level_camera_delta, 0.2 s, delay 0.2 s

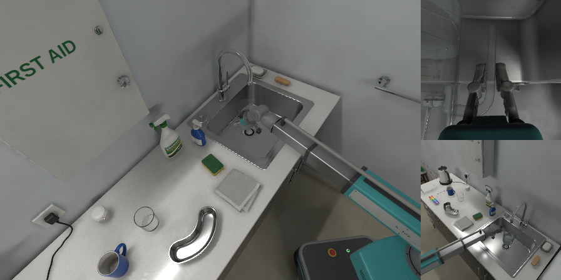R 54 957 812, -54 75 38, -54 3 -84, 10. Camera 1864, -8 80 59, 100 10 0

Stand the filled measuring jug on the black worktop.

R500451500500500500490
